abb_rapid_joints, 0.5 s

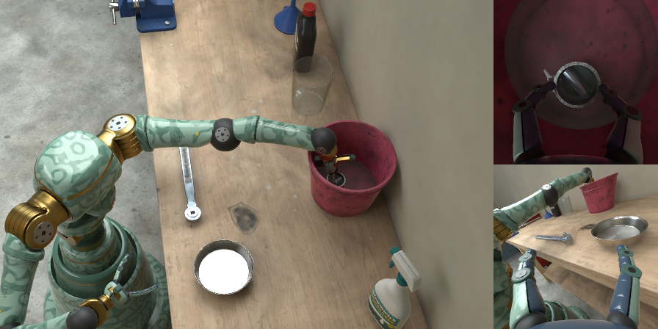R joints 27 51 -3 128 124 -58 62, 341 -98 112, 13 99 -7, 96 -14 -24, 83, tips 0 -50 96, 0 49 97. L joints 114 35 -134 16 -56 75 -83, 560 448 47, 27 16 -95, 49 -87 -1, 46, tips 0 30 96, 0 -27 97. Torso joints 254. Camera 895 -532 1567, -30 47 -83, 82 58 3
T_ROB_R: MoveAbsJ [27.4,51.3,-2.5,128.0,124.4,-57.7,62.4], vmax, fine, tool0;
T_ROB_R: g_MoveTo 83.2;
T_ROB_R: Set_thumb [0.0,-49.5,96.4];
T_ROB_R: Set_index [0.0,49.0,96.9];
T_ROB_L: MoveAbsJ [114.2,34.6,-134.0,16.2,-55.6,74.8,-82.9], vmax, fine, tool0;
T_ROB_L: g_MoveTo 46.1;
T_ROB_L: Set_thumb [0.0,30.4,96.4];
T_ROB_L: Set_index [0.0,-26.6,96.8];
Set_torso [253.6];

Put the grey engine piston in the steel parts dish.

T_ROB_R: MoveAbsJ [27.1,51.2,-2.5,127.9,124.3,-57.7,62.1], vmax, fine, tool0;
T_ROB_L: MoveAbsJ [115.3,35.6,-134.5,19.4,-56.1,74.3,-81.4], vmax, fine, tool0;
T_ROB_L: g_MoveTo 49.3;
T_ROB_L: Set_thumb [0.0,32.9,96.4];
T_ROB_L: Set_index [0.0,-28.8,96.8];
Set_torso [255.1];
